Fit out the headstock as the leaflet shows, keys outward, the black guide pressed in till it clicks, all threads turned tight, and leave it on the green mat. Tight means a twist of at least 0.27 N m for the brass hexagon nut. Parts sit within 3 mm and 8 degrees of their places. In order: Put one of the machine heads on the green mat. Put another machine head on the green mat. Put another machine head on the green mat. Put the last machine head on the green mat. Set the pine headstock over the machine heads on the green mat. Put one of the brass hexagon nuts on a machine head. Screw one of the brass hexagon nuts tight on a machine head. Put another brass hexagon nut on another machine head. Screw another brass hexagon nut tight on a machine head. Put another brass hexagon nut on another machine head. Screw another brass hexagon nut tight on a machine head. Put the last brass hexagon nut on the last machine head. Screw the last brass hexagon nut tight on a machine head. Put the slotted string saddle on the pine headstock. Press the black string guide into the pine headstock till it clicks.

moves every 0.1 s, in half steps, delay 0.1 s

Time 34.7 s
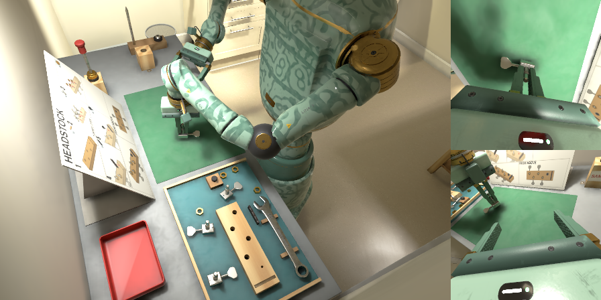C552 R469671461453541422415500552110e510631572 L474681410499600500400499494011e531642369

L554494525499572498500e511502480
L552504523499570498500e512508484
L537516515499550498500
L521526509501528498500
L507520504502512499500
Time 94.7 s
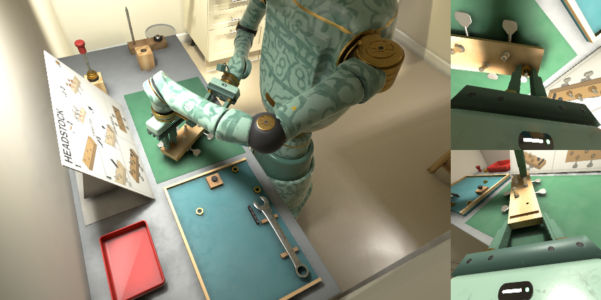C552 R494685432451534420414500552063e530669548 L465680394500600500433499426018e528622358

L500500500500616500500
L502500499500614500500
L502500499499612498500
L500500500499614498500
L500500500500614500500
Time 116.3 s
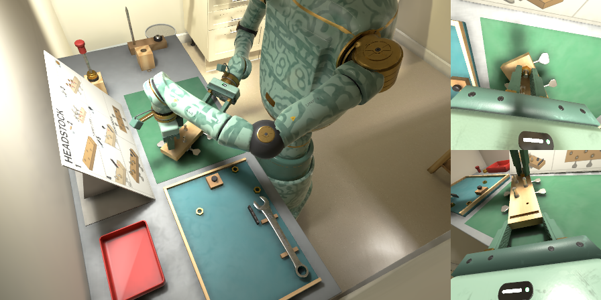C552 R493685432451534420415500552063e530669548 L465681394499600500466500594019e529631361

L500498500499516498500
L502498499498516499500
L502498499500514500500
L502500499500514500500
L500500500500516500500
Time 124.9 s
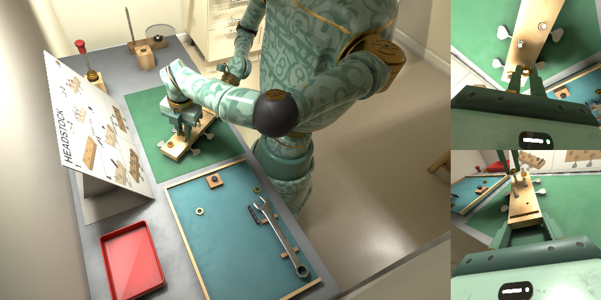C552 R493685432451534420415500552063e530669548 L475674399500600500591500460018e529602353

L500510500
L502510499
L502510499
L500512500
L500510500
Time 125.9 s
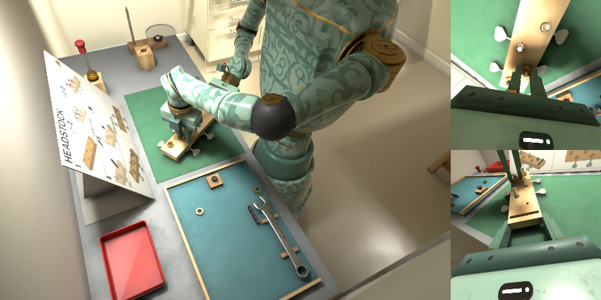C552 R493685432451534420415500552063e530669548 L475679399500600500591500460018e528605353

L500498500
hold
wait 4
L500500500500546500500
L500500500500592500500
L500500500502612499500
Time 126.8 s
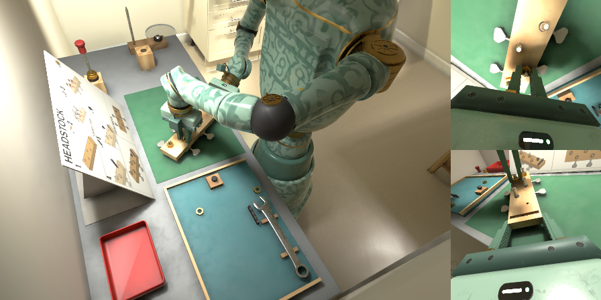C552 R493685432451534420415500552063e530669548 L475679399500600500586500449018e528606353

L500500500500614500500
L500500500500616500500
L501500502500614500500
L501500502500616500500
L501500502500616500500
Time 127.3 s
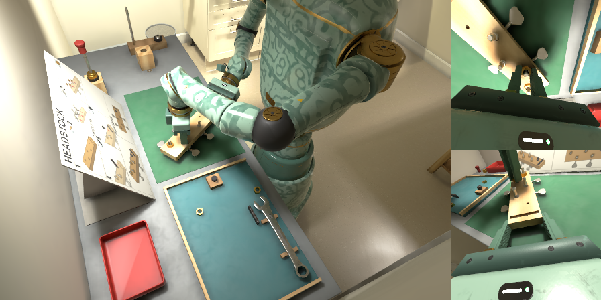C552 R493685432451534420415500553063e530669548 L475679399500600500499500400018e530613352

L501500502500616500500
L501500502500614500500
L501500502502616499500
L501500502502614499500
L501500502500614500500
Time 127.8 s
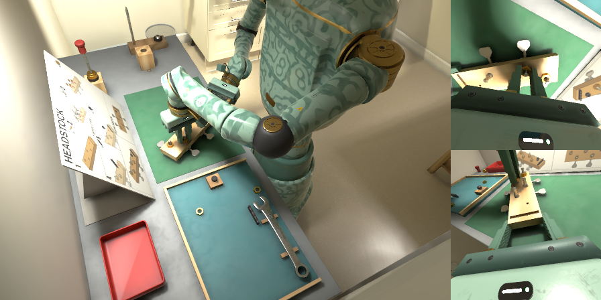C552 R493685432451534420415500553063e530669548 L475679399500600500412500452018e531619352

L501500502500614500500
L501500502500616500500
L501500502502616499500
L501500502502616499500
L501500502500614500500
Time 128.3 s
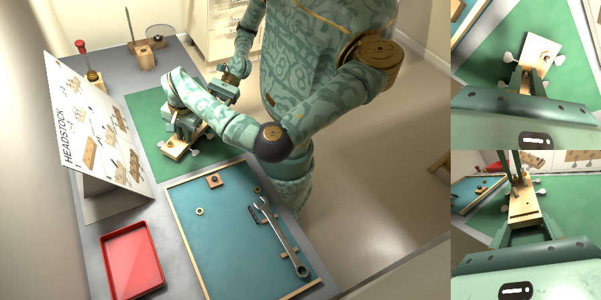C552 R493685432451534420415500553063e530669548 L475680399500600500415500552018e532625353

L501500504500614500500e505528509
L501500502502614499500
L501500502502614499500
L501500502500616500500
L501500502500616500500
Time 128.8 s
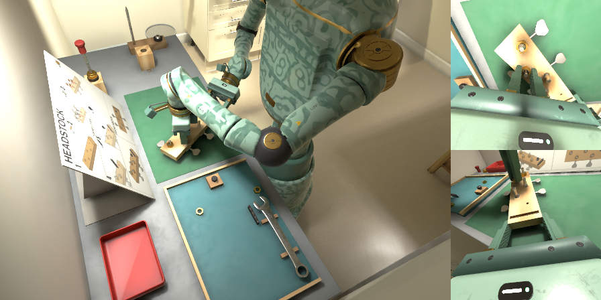C552 R493685432451534420415500553063e530669548 L475680399500600500502500600018e533631355

L501500502499608498500
L501500502502568499500
hold
L502500499500504500500
hold
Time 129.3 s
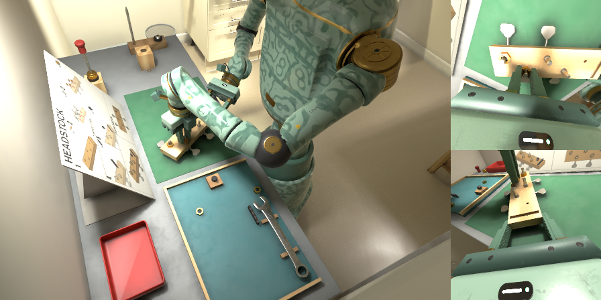C552 R493685432451534420415500553063e530669548 L475680399500600500568500573018e533634357

L500500500500500500510
hold
L501500502499492498500
L502500501499454498500
L502498499500412500500
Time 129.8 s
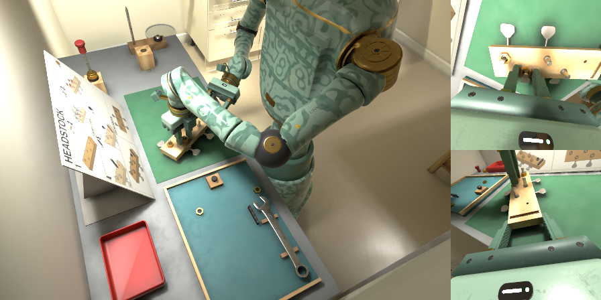C552 R493685432451534420415500552063e530669548 L475680399500600500567500575028e533634357

L499498498501390502500e498484492
L499500498498384501500
L500500500498386501500
L500498500500386500500
L502498499501386502500
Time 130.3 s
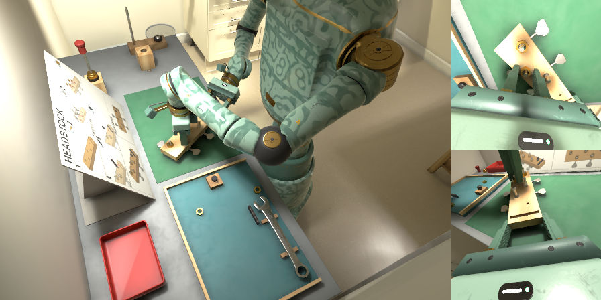C552 R493685432451534420415500552063e530669548 L475680399500600500480501598028e532629355

L502500499500384500500
L500500500500386500500
L500498500498386501500
L502498499498386501500e497484497
L500498500500386500500
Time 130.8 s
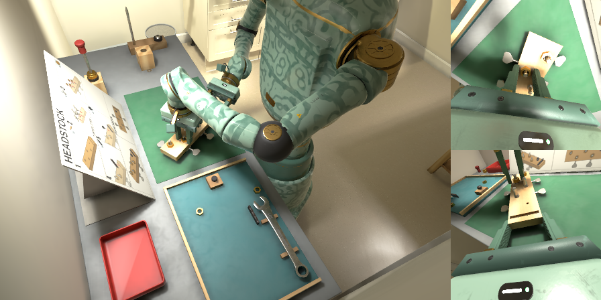C552 R493685432451534420415500552063e530669548 L475680399500600500409500540028e531623353

L500500500500386500500
L500498500498386501500
L502498501500384500500
L500498500501386502500
L499500498501388502500
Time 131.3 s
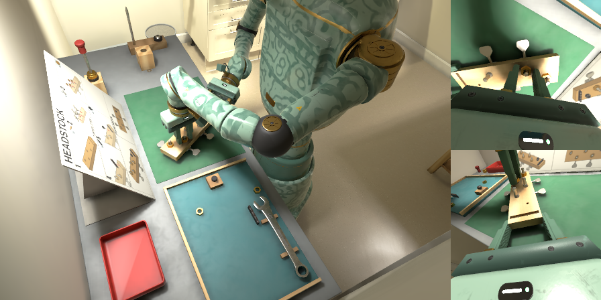C552 R493685432451534420415500552063e530669548 L475680399501600500426500433028e530618353

L500500500500388500500
L502498499500386500500
L502498499500394500500
L500498500500432500500
L500498500500474500472
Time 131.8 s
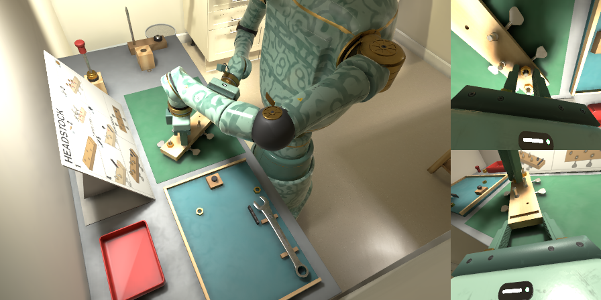C552 R493685432451534420415500552063e530669548 L475680399500600500509500400028e529611352

hold
hold
hold
L501500502500508500500
L501500502500546500500
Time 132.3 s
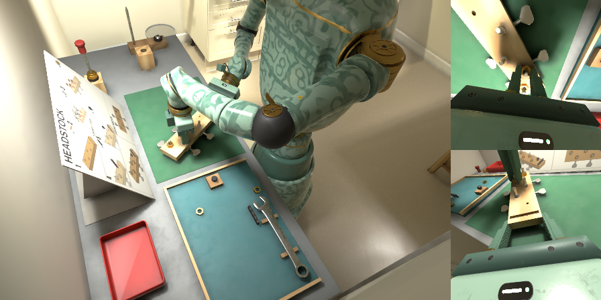C552 R493685432451534420415500552063e530669548 L475680399500600500530500404018e529610352

L501500502500590500500
L501500502502610499500
L501500502501614498500
L502500501501616498500
L502500501500614500500
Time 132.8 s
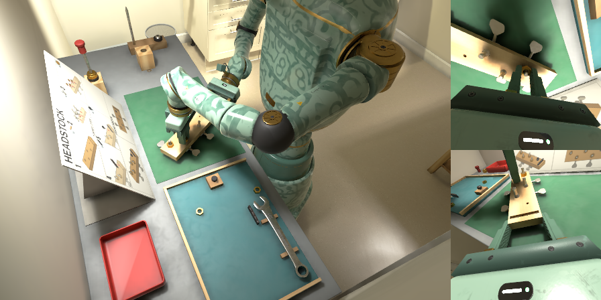C552 R493685432451534420415500552063e530669548 L475680399500600500467500406018e530615353

L502500501502614499500
L500500500502616499500
L500500500500614500500
L501500502500612500500
L501500502499614498500
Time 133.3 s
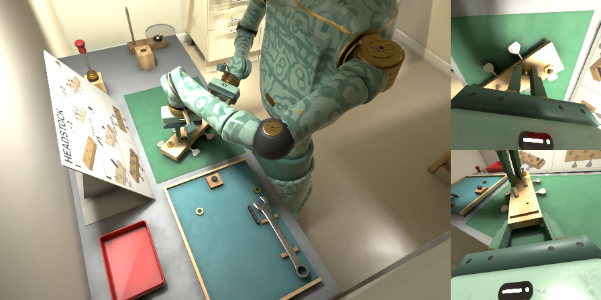C552 R493685432451534420415500552063e530669548 L475680399500600500400500492018e531621353

L501500502501614498500
L500500500502616499500
L501500502502614499500e506530507
L501500502500614500500
L501500502500614500500
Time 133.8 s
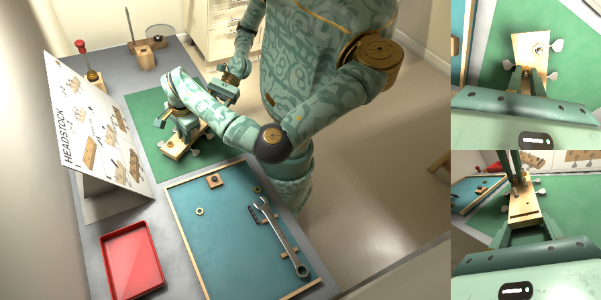C552 R493685432451534420415500552063e530669548 L475680399500600500435500576018e532627354

L501500502502614499500
L501500502502614499500
L501500502502614499500
L501500502502606499500
L501500502500568500500
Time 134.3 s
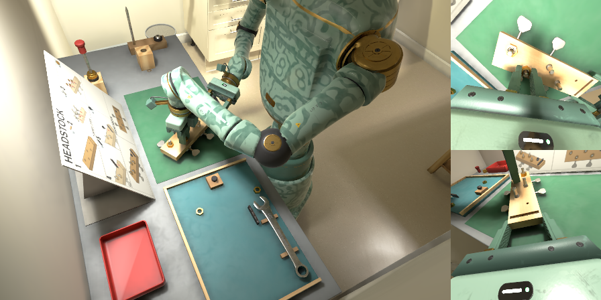C552 R493685432451534420415500553063e530669548 L475680399500600500543500590018e533633356

L501500502500526500500
hold
hold
L501500502500500500510
hold
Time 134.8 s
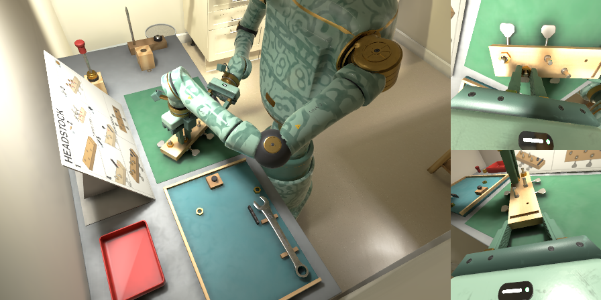C552 R494685432451534420415500553063e531669548 L475680399500600500568500573018e533634357

L499500502
hold
L500500500500492500500
L502500499500452500500
L502498499500410500500e498488494
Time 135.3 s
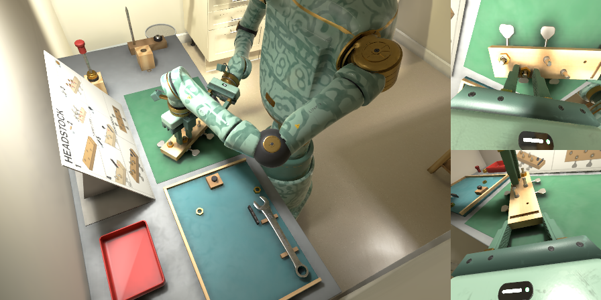C552 R493685432451534420415500552063e530669548 L475680399500600500567500574028e533634357

L500498500500390500500
L500500500498386501500
L499500498498386501500
L500498500501386502500
L502498499501386502500
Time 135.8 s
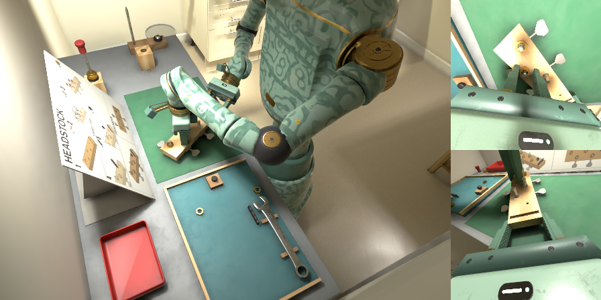C552 R493685432451534420415500552063e530669548 L475680399501600500480501598028e532629355

L502500499500386500500
L500498500500386500500
L500498500498386501500
L500498500498386501500e496484499
L500500500500386500500
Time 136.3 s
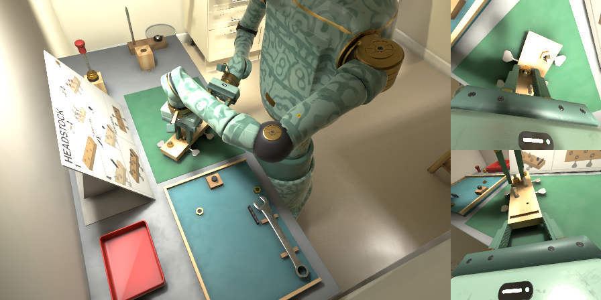C552 R493685432451534420415500552063e530669548 L475680399500600500409500541028e531623353

L502500499500386500500
L502498499500386500500
L500498500500388500500
L500498500500386500500
L500500500498386501500
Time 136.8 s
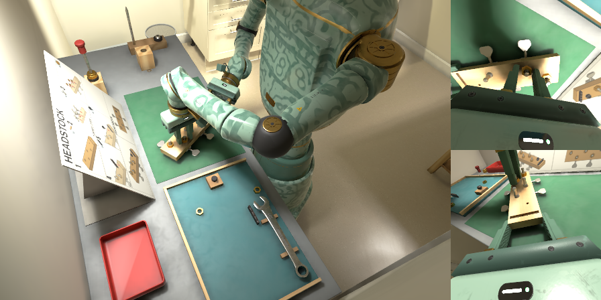C552 R493685432451534420415500552063e530669548 L475680399500600500426500433028e530618353

L500498500498386501500
L500498500501386502500
L502500499501396502500
L502500499500432500500
L500498500500474500472
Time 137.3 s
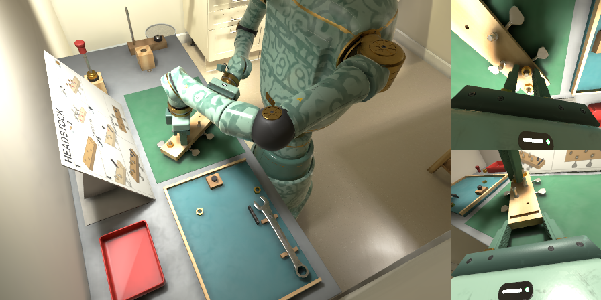C552 R493685432451534420415500552063e530669548 L475680399500600500509500400028e529612353

L500498500500496500500
hold
hold
L501500502500508500500
L501500502500548500500
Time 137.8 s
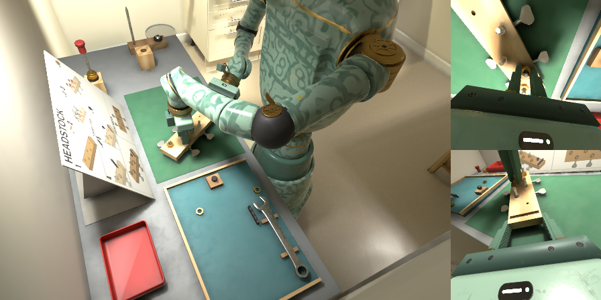C552 R493685432451534420415500552063e530669548 L475680399500600500529500404018e529611353

L501500502502590499500
L501500502502610499500
L501500502502612499500
L501500502500616500500
L501500502500616500500
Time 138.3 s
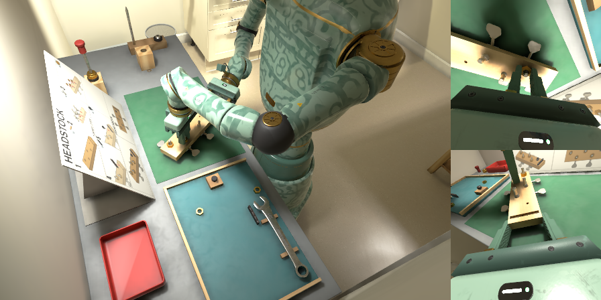C552 R493685432451534420415500553063e530669548 L475680399500600500448500414018e530615353

L501500502501616498500
L501500502501616498500
L501500502502616499500
L501500502502616499500
L501500502502614499500
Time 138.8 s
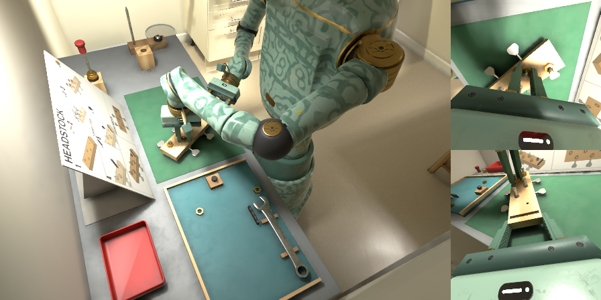C552 R493685432451534420415500553063e531669548 L475680399500600500400500503018e531621353

L501500502502616499500
L501500502500616500500e506530507
L501500502500614500500
L501500502502614499500
L501500502502614499500
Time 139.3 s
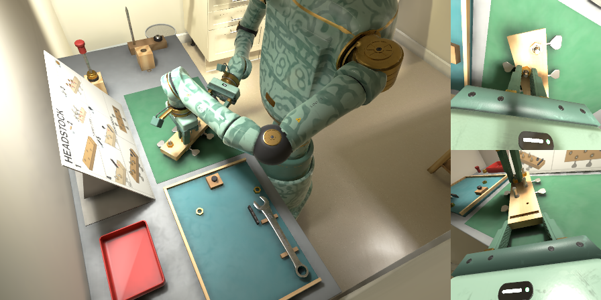C552 R493685432451534420415500553063e531669548 L475680399500600499444501583018e532628355

L501500502502614499500
L501500502500614500500
L501500502500616500500
L501500502501606498500
L501500502501568498500
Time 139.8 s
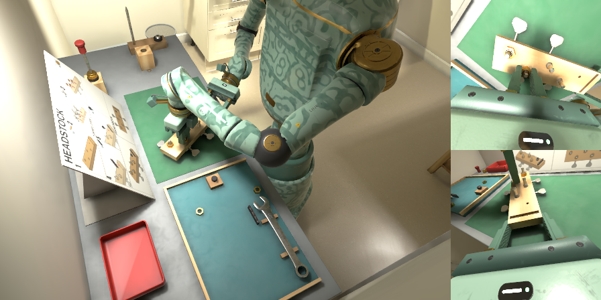C552 R493685432451534420415500553063e531669548 L475680399500600500552500585018e533633356

hold
hold
hold
L501498502500500500510
L501498502501492502500
